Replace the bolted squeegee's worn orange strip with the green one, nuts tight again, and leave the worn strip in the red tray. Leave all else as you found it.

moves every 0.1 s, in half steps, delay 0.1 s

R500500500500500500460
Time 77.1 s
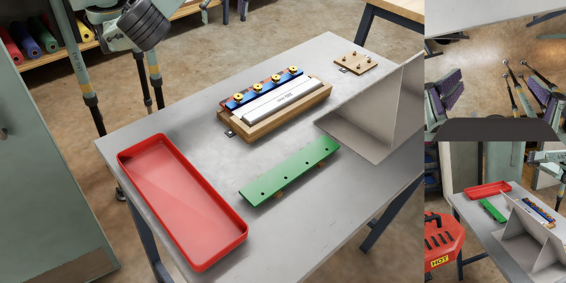C546 R507619496500600500411500455120e459588425

R501500492500514500460
R505500481500534500460
R509498468500558500460
R512498456500582500460e462484489
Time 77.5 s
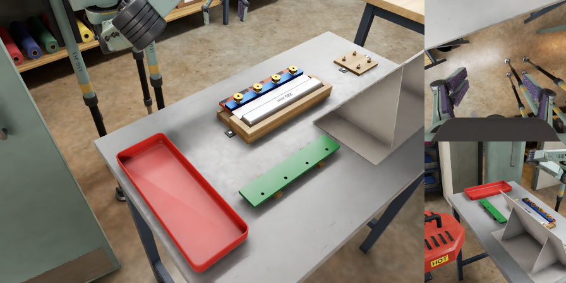C546 R508619493500600500404500471101e457587425

R512498446500598500460e462492487
R514498441500602500460e466498487
R514496441500604500460e468496489
R514496443500606500467e478504487
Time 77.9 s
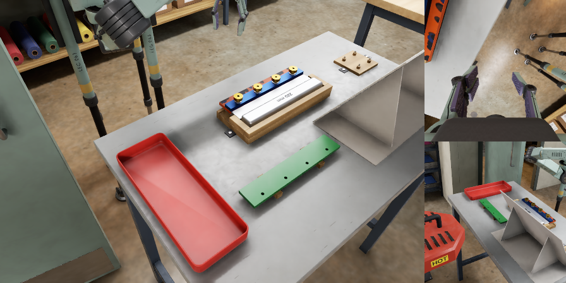C546 R510618481500600500410500543064e449584422

R516498441498608500500e474496492
R516498443498606500500e479500493
R516496443500606500500e479500493
R516498443500604498500e483504492
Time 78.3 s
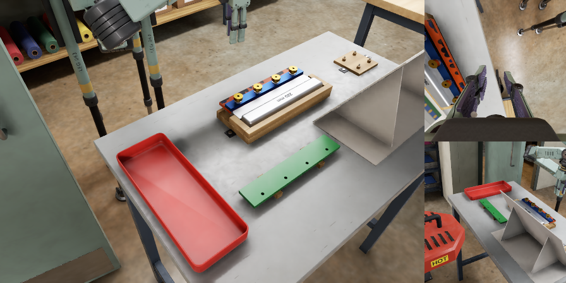C546 R514617469499600500469500595036e443584420

R516498441498608500500e481496495
R514498441500608500500e487500496
R514496441500608500500e486496498
R514498441498606500500e491502497
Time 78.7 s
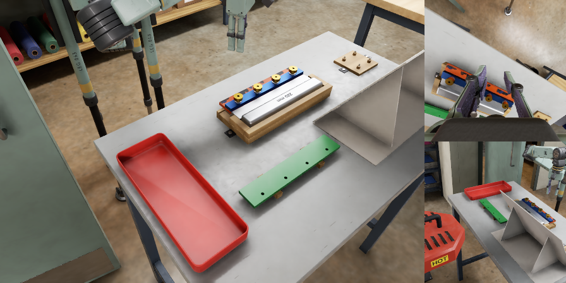C546 R517617456500600501549499587036e440584419

R514498443498604500500e490492501
R516498443500606500500e494500499
R516496441498608500500e496498501
R514498443498604500500e502506498
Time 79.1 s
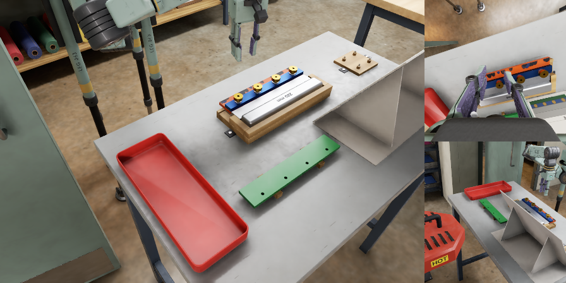C546 R520616443500600501597500526036e438584419

R514498443498604500500e500502500
R512500448500596500500e499490506
R512498458498580500500e497484509
R508496471498556498500e504504497
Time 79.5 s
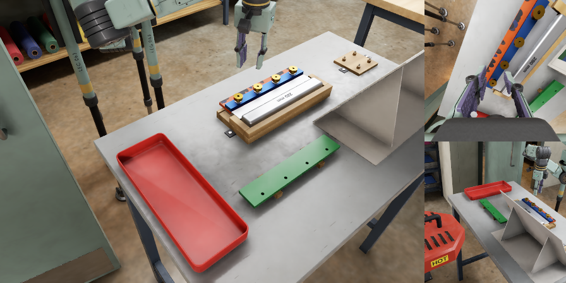C546 R523616431499600501588501453036e438583419

R504498483500532498500e507516491
Re503510495
hold
R500500502498500500500
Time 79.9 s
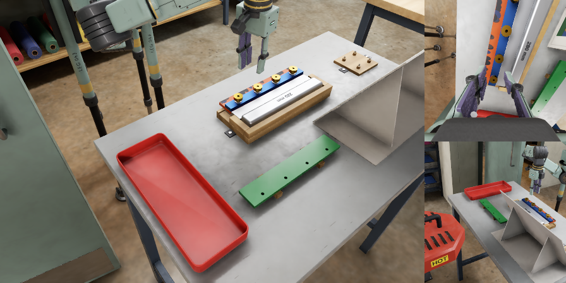C546 R524616428500600501577500436036e439585418

hold
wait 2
B499501500
B490504500
B476511500
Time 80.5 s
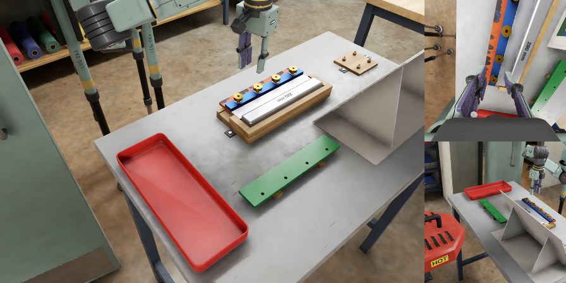C546 R524616428500600500577500436036e439584419

B463517500
B457519500
B459518500
B468514500
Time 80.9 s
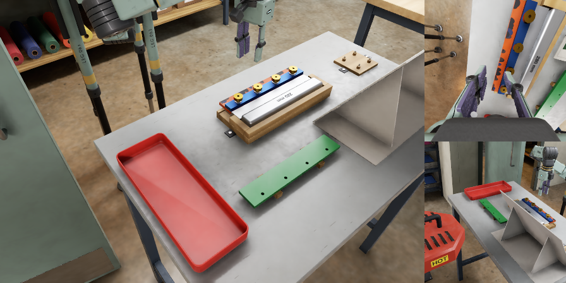C546 R523616444500600500577500436036e438585434

B484508500
hold
R501504494
hold
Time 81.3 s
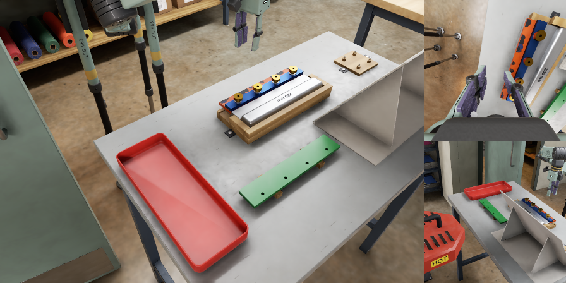C546 R523616454500600499577500436036e438584444

hold
hold
hold
R494508477500508500500
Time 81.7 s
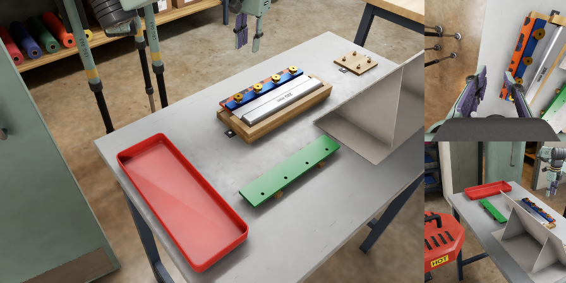C546 R523616453500600500577500436036e438585443

R488516449500518500500
R483526424500528500500
R478532408500534500500
R477534396500536500500
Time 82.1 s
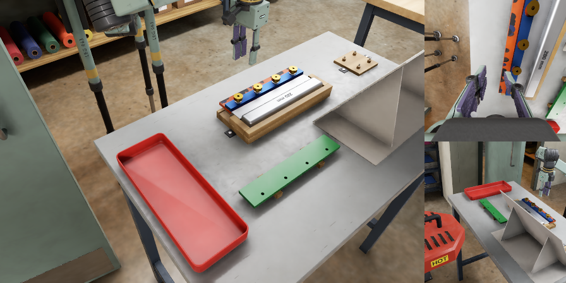C546 R520620440500600500565500424036e435586442

R477534400500538500500
R482540422500544500500
R489544451498544500500
R494540475498540500500
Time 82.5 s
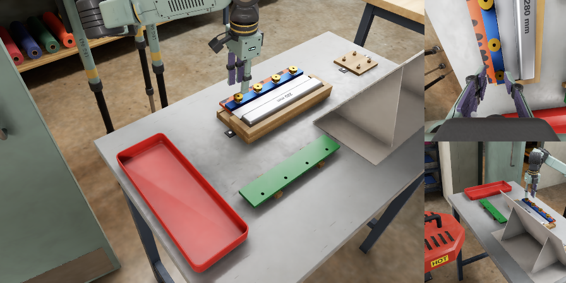C546 R516628421500600501539501408036e431590439

R499528494500532500500
R500516500500518498500
hold
R500500500500500500500
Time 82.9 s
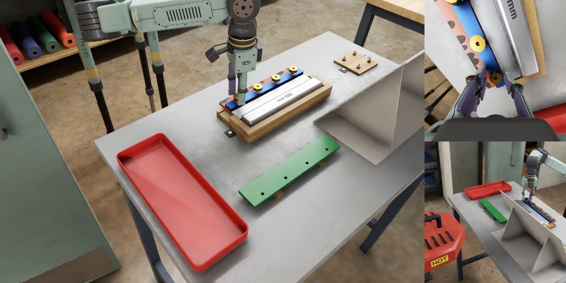C546 R515634420500600500521500402036e429591438

hold
hold
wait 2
R500500500500500500479
R500500498
